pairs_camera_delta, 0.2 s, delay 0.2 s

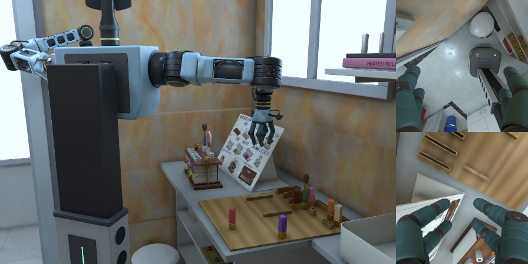R 257 38 1402, 0 98 21, -73 15 -67, 31, tips 18 -24 131, 19 24 131, -19 23 131, -19 -23 131. L -495 -221 1577, 1 98 21, 93 7 -35, 112, tips 19 66 131, 19 -66 131, -19 -66 131, -19 66 131. Base. Camera 568, -1 -98 -21

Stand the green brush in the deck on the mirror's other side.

R: position x=+84 y=+56 z=-85 rotation rx=-0.2 ry=+4.3 rz=+0.6 thumb thumb_x=+0 thumb_y=-1 thumb_z=+0 index index_x=+0 index_y=+0 index_z=+0 middle middle_x=+0 middle_y=+0 middle_z=+0 ring ring_x=+0 ring_y=+0 ring_z=+0 | L: position x=+0 y=+0 z=+0 rotation rx=+0.1 ry=+0.0 rz=+0.0 | base forward=+0 left=+0 turn_left=+0.0
